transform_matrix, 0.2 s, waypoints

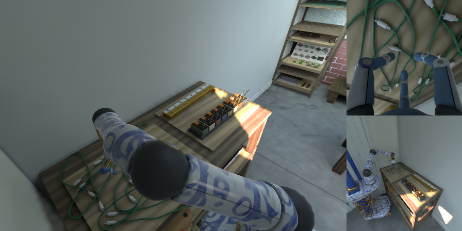R 553 155 925, -2 -1 -100, 100 3 -2, 48, tips 0 -32 147, 28 16 146, -28 16 146. Base. Camera 97 315 1537, 56 -54 -63, -71 -70 -3
matrix: -0.034 0.999 -0.024 0.553 0.999 0.034 -0.013 0.155 -0.012 -0.024 -1.000 0.925; gripper: 0.048; thumb: 0.000 -0.032 0.147; index: 0.028 0.016 0.146; middle: -0.028 0.016 0.146
base: 0.000 0.000 0.000

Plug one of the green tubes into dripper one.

matrix: 0.293 0.956 -0.009 0.582 0.955 -0.293 -0.034 0.160 -0.036 0.001 -0.999 0.937; middle: -0.028 0.016 0.147
